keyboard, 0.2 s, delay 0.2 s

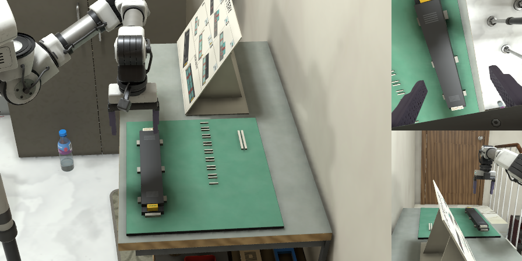R -127 946 1177, 0 100 0, -100 0 -9, 90. Camera 1115, 2 63 78, 100 -2 0

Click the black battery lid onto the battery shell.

esc
